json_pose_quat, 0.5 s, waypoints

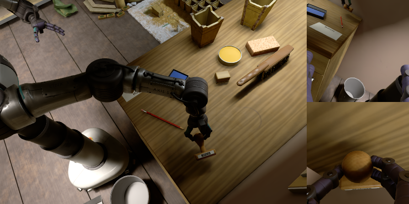R 282 -549 68, -25 -31 -92, 76 -65 1, 23, tips 0 -18 96, 8 17 97, -8 16 97. L 301 105 155, -19 -96 -19, -94 12 33, 83, tips 0 50 96, 8 -49 97, -8 -49 97. Camera 105 -571 628, 32 33 -89, 57 -82 -10
{"right": {"position": [0.282, -0.549, 0.068], "rotation": [0.089, 0.889, 0.411, -0.183], "gripper": 0.023, "thumb": [0.000, -0.018, 0.096], "index": [0.008, 0.017, 0.097], "middle": [-0.008, 0.016, 0.097]}, "left": {"position": [0.301, 0.105, 0.155], "rotation": [0.555, 0.584, -0.503, 0.313], "gripper": 0.083, "thumb": [0.000, 0.050, 0.096], "index": [0.008, -0.049, 0.097], "middle": [-0.008, -0.049, 0.097]}}

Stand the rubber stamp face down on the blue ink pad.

{"right": {"position": [0.281, -0.549, 0.100], "rotation": [0.031, 0.951, 0.294, -0.088], "gripper": 0.008, "thumb": [0.000, 0.000, 0.088], "index": [0.008, 0.001, 0.091], "middle": [-0.008, 0.002, 0.091]}}
